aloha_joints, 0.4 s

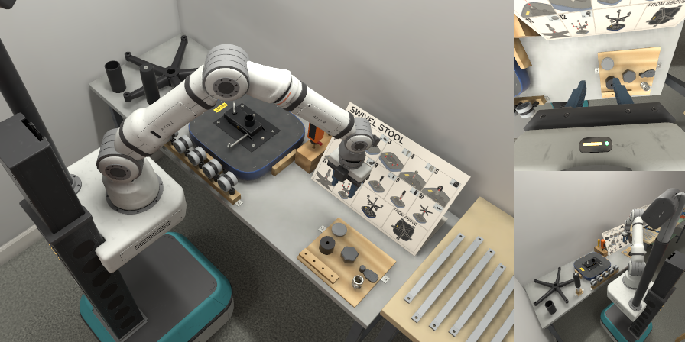R joints 44 41 87 0 53 -45, 492 -422 883, 0 1 -100, 1 -100 -1, 50. Torso joints 454. Base. Camera -238 -814 1965, 43 44 -79, 72 -70 0
[0.774, 0.713, 1.517, 0.003, 0.920, -0.783, 0.45, 0.454, 0.000, 0.000, 0.000]

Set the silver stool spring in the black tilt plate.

[0.949, 0.856, 1.396, -0.004, 0.894, -0.953, 0.45, 0.454, 0.000, 0.000, 0.000]
